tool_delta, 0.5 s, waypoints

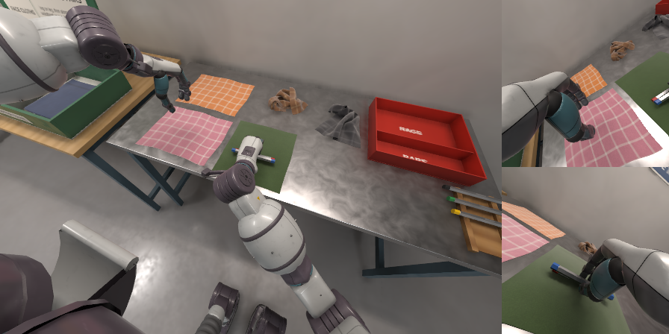R 8 551 407, 15 89 43, 32 -45 83, 9, tips 22 43 153, 30 72 155, 6 73 154. L -249 391 517, 0 100 -1, -41 -1 -91, 50, tips 21 -23 153, 30 -93 155, 6 -93 154. Base. Head 24 57. Camera 584, 0 84 54, 100 0 0

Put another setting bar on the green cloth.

R500500500500500500503t500499500i500502500m500502500 L500500500500500500499t500500500i500500500m500500500 E500500
